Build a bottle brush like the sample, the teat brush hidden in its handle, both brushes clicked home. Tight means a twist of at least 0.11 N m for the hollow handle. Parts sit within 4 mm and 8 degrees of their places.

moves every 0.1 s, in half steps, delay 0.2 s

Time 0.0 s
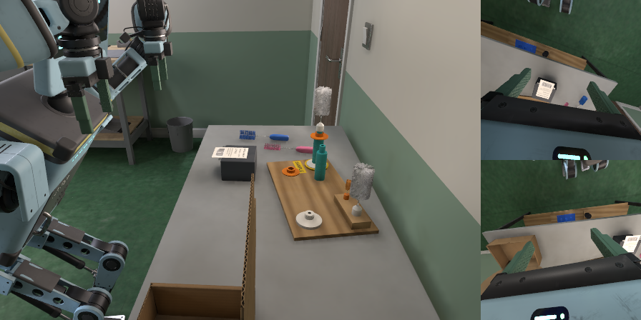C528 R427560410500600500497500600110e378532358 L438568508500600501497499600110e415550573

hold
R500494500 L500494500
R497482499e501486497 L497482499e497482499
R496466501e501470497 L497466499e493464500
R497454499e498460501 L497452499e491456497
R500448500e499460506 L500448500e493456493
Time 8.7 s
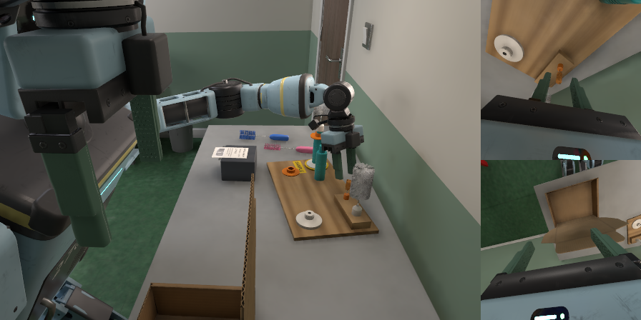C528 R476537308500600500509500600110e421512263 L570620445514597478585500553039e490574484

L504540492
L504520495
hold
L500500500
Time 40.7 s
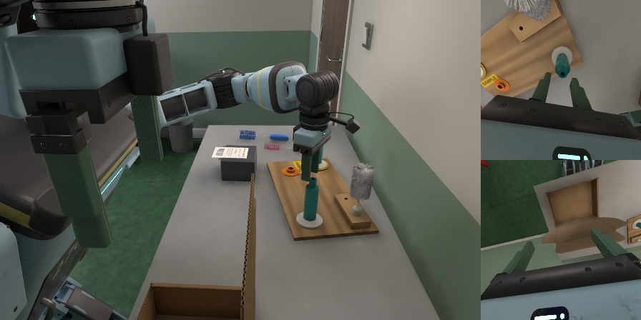C528 R476537308500600500509500600110e421511263 L539605429500600500446500416040e488566486

L471534592501432502500e439514563
L487542594501432502500
L504546594500432500500
L513548593500432500503
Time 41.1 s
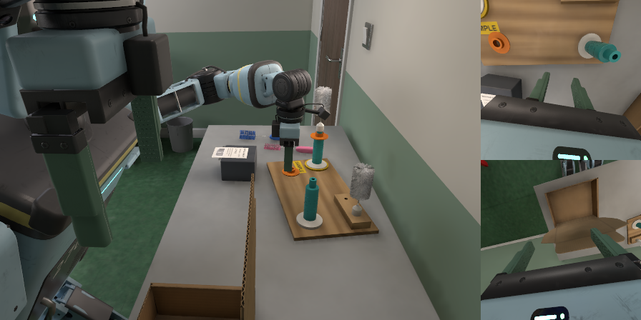C528 R476537308500600500509500600110e421511263 L529611451500600500498500400043e471569504

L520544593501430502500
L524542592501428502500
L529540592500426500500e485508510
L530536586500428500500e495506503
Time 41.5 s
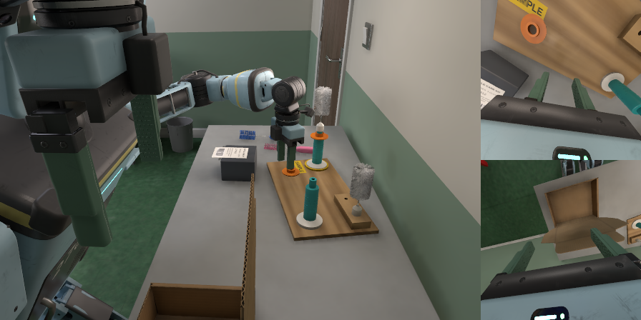C528 R476537308500600500509500600110e421511263 L533621472500600500549500413046e465574510

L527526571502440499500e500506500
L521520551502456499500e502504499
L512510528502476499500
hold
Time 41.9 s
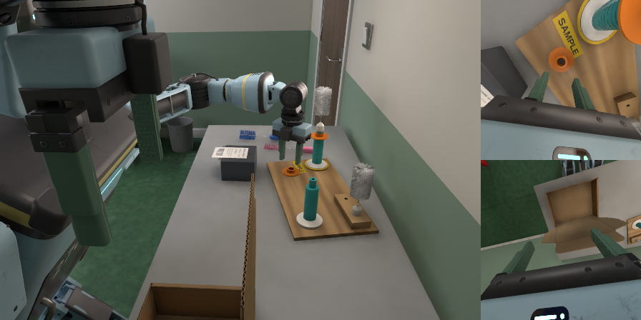C528 R476537309500600500509500600110e421511263 L539628488500600499583500444046e464575510

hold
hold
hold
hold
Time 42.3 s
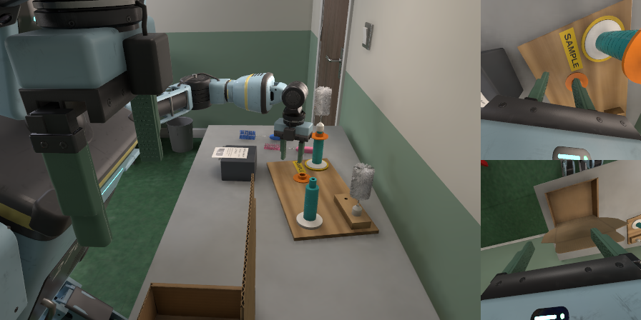C528 R476537308500600500509500600110e421512263 L540629491500600500588500453046e464575510

L513502479500472500500
L524504457500446500500
L536502444500448500500
L544500443500458500500
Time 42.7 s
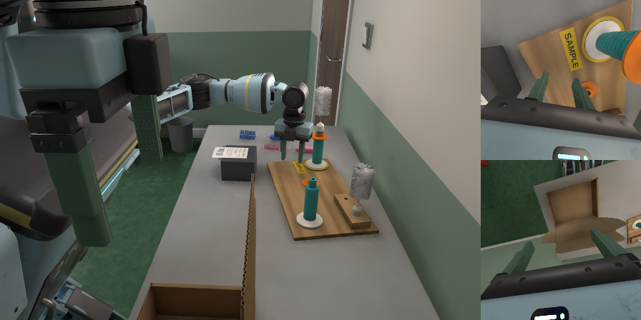C528 R476537309500600500509500600110e421512263 L542629488500600500594500466046e468575508

L540498453500464500500
L530496465500468500500
L515496483500482500500
hold
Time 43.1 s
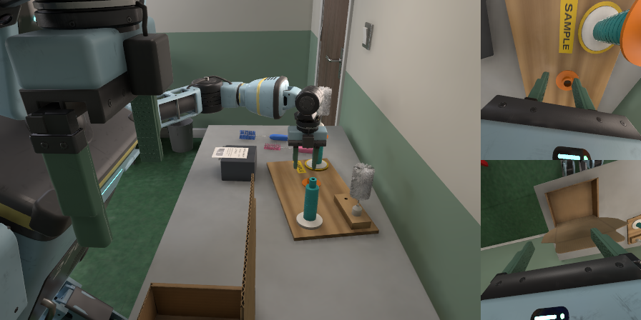C528 R476537308500600500509500600110e421512263 L550629477500600500600500497046e477575500

L500500500500500500500
hold
L503504498
L509522489
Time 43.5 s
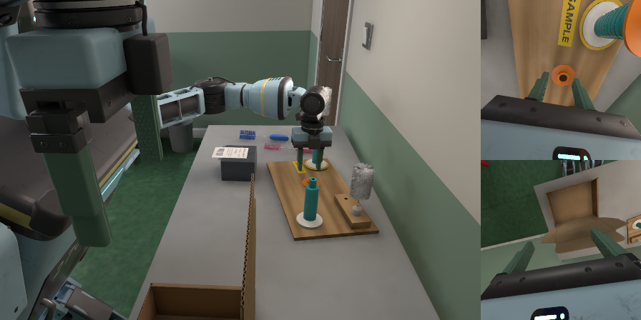C528 R476537308500600500509500600110e421512263 L551629475500600500600500502046e477575499

L514542481500498500500
L511548485e513512487
L505540494
L500522500
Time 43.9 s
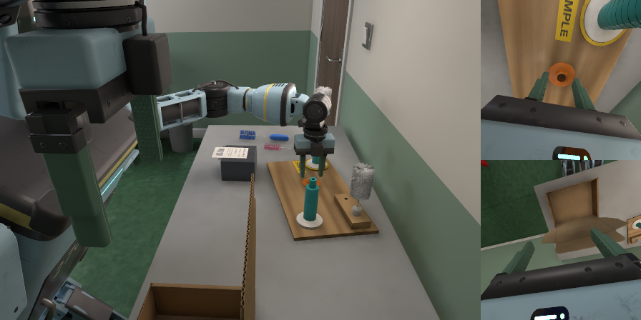C528 R476537308500600500509500600110e421511263 L553636472500600500600500503046e480578497

hold
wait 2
L501500502500500500460
L501500502500500500460
L500500500500500500460
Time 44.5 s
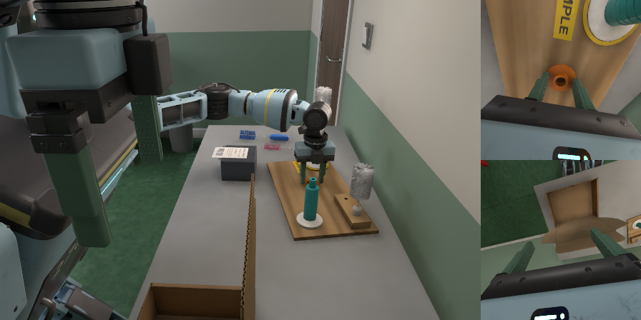C528 R476537308500600500509500600110e421511263 L553639472500600500600500503046e480578497

L499500498500500500469
hold
hold
hold
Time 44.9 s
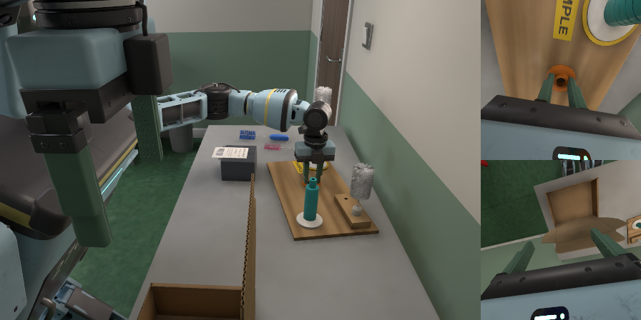C528 R476537308500600500509500600110e421511263 L553639472500600500600500503027e480578497

hold
L499472498
L499444491
L492432464500504500500
L485436435500508500500
L482434425500512500500e513470487
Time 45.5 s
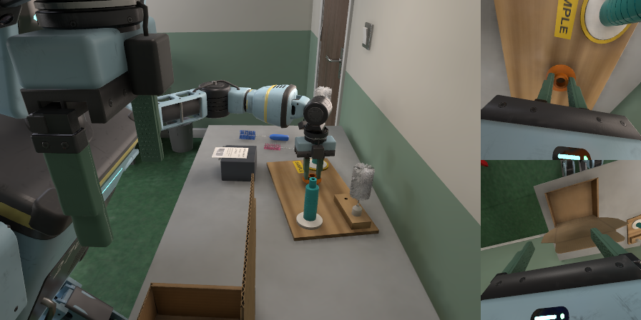C528 R476537308500600500509500600110e421511263 L553633472500600500600500503027e480576497

L482430425499514503500e512464482
L485426428499516503500
L486426430500518500500
L484436424500518500500
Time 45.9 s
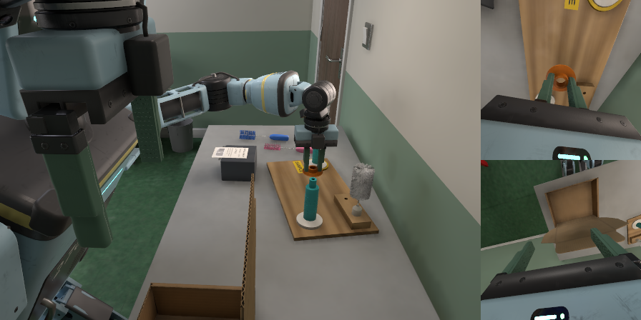C528 R476537308500600500509500600110e421511263 L549616455500600500600500493027e483568493

L483444415500516500500
L481460409500514500500
L482478410500510500500e526480456
L489504437498506501500
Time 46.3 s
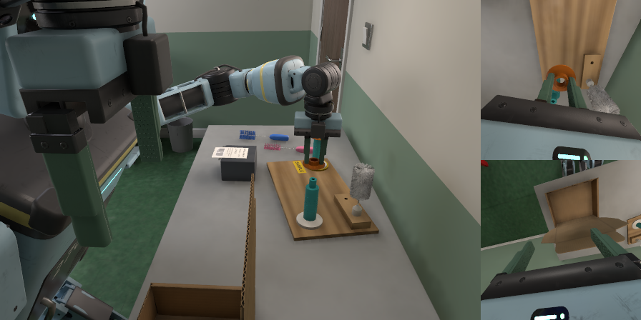C528 R476537308500600500509500600110e421511263 L545602437500600500598500481027e488563485

L495524467
L498522489
L499508498500500500500
hold
